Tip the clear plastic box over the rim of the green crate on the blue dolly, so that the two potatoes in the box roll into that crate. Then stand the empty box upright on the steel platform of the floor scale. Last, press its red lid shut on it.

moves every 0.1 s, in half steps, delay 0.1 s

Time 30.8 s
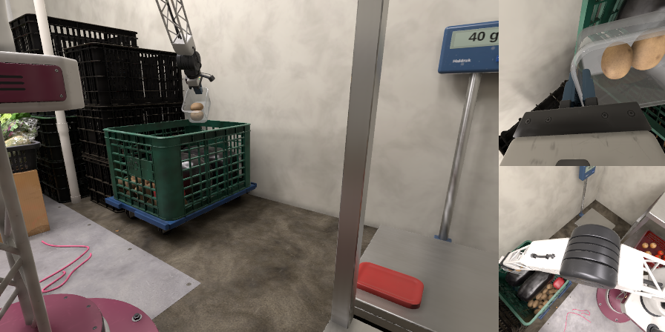C515 R430503639510576564489565425007e408353499

R502498500498500500500
hold
hold
R500500500504500500500e499516488
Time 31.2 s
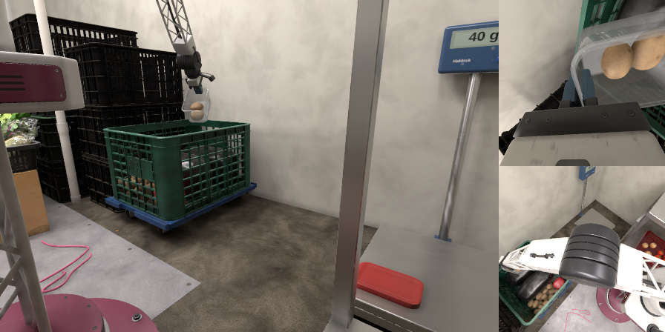C515 R430503639510577564488564424007e408353499

R500502502510500499500e496528476
R500506504520500498500e496530482
R501508506530500497500
R501510508534500495500
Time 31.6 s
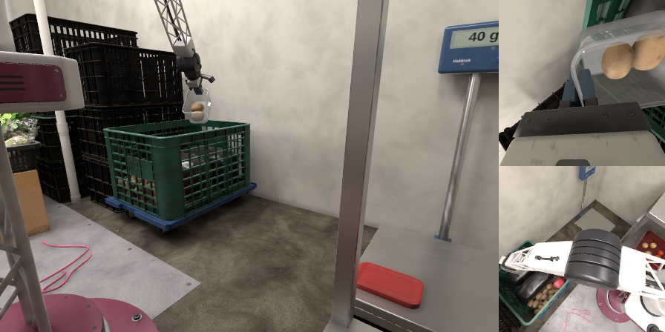C515 R431504640511571569489570430007e408357496

R501512508536500494500
R501514508536500494500
R503512506536500494500
R502510504535500492500
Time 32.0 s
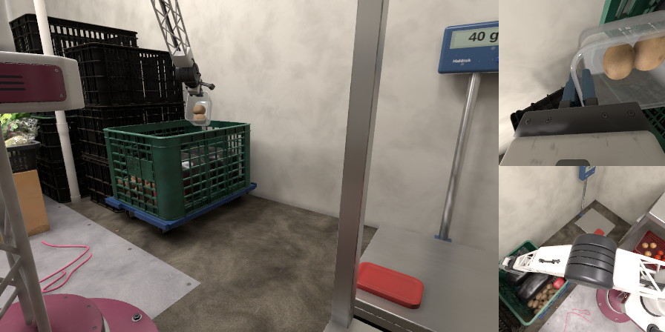C515 R431507642513548587492588453007e408366498

R500508502538500494500
R497506492536500494500
R498504480534500495500
R497504470534500495500
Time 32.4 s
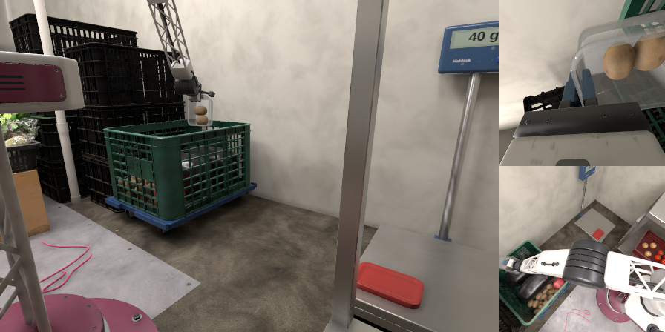C515 R431508642515526596496597475007e408373499

R494502464534500495500
R492504463532500495500
R494502462532500495500
R494502462534500495500
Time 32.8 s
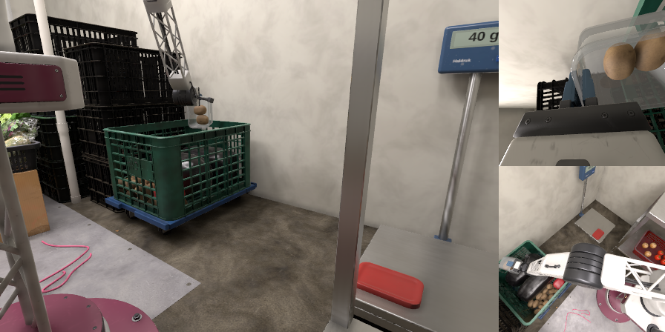C515 R430509635515502599500600498007e408379499

R494500462536500494500
R494502462534502495500
R494502462532502495500
R494504462532500495500
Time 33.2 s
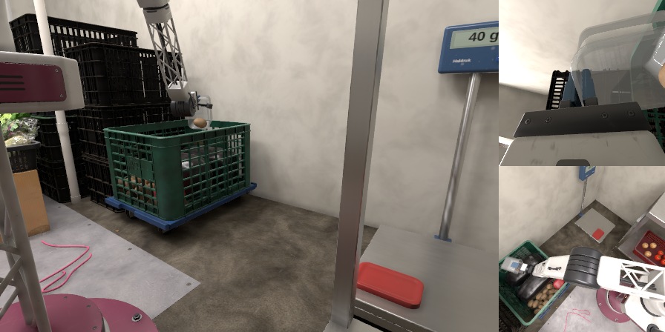C515 R428509626515475596504597525007e408389499

R494504464530500495500
R495504472522500496500
R496502484514500497500
R499500492
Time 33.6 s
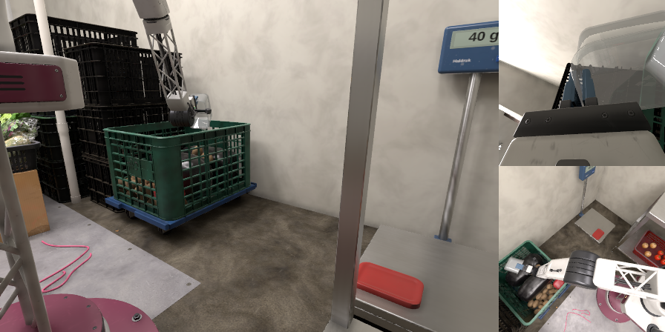C515 R427510620514459590506591541007e408394499

hold
hold
R500500500502500500500
hold
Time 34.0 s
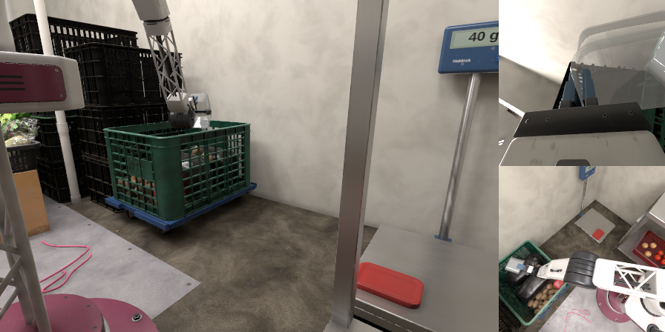C515 R427510619514456589507590543007e408395499

hold
hold
R506492497498500500500
R513480491492502501500
R528462479486504499500
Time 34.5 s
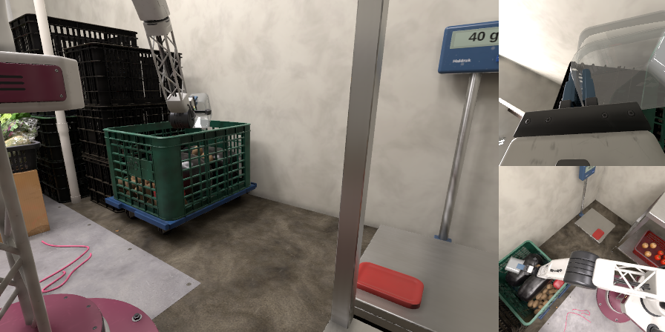C515 R428510619514457589507590543007e409395499

R541448470480508498500
R554436460474510497500
R566432451470510497500
R575440444469512495500
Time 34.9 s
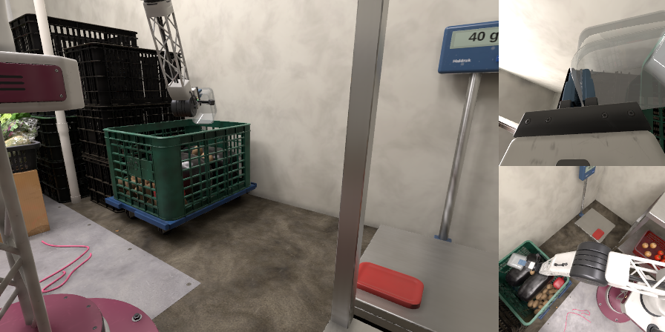C515 R436500612518470594510595528007e412378492

R577450440469514491500
R578460438467514487500
R580468438466512485500
R582480438466512485500
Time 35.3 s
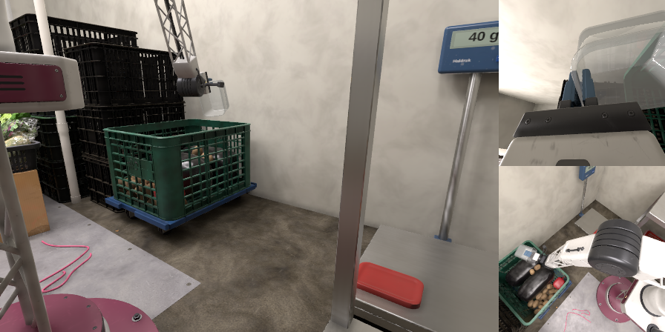C515 R454488598527494596519598500007e421352477

R582490436467510487500
R582500436465510487500
R584506433464508485500
R584512431464508485500
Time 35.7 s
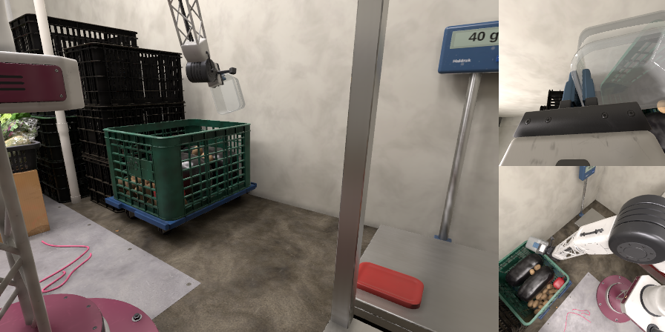C515 R471487585534516593528593474007e429341467

R584518431465506487500
R584524433463506490500
R584528431463504492500
R584534431463502492500
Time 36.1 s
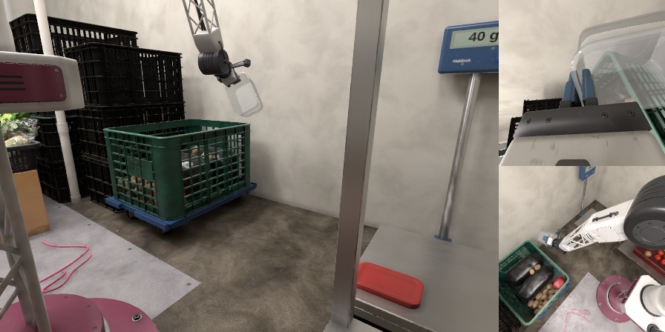C515 R487490572540533585533581453007e435336462

R583540429461500492500
R583544429461500494500
R582544430461500496500
R580548430462498498500
